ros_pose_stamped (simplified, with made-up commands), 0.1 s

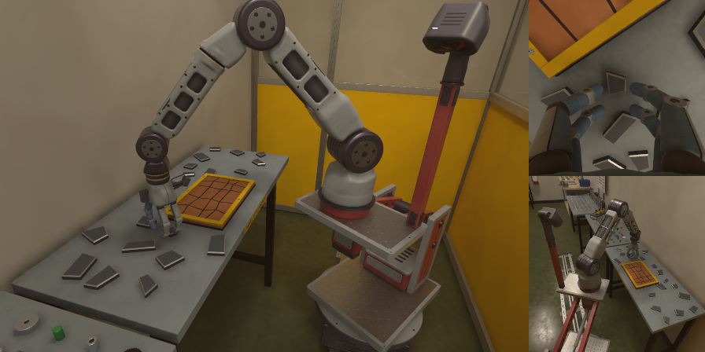R 788 -255 30, 1 0 -100, -7 100 0, 37, tips 18 -27 147, 18 26 146, -18 26 146, -18 -27 146. Base. Camera 1051 476 546, -59 -68 -43, -76 65 2
pose: {position: {x: 0.7883, y: -0.2553, z: 0.0304}, orientation: {x: -0.036, y: 0.999, z: 0.001, w: 0.003}}
gripper: {position: 0.0371}
thumb: {thumb_x: 0.0184, thumb_y: -0.0269, thumb_z: 0.1466}
index: {index_x: 0.0184, index_y: 0.0263, index_z: 0.1462}
middle: {middle_x: -0.0184, middle_y: 0.0263, middle_z: 0.1462}
ring: {ring_x: -0.0184, ring_y: -0.0273, ring_z: 0.1462}
base: {forward: 0.0000, left: 0.0000, turn_left: 0.000}

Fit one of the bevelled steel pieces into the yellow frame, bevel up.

pose: {position: {x: 0.7870, y: -0.2547, z: 0.0164}, orientation: {x: -0.032, y: 0.999, z: -0.004, w: 0.000}}
gripper: {position: 0.0370}
thumb: {thumb_x: 0.0184, thumb_y: -0.0263, thumb_z: 0.1467}
index: {index_x: 0.0184, index_y: 0.0264, index_z: 0.1461}
middle: {middle_x: -0.0184, middle_y: 0.0264, middle_z: 0.1461}
base: {forward: 0.0000, left: 0.0001, turn_left: 0.000}
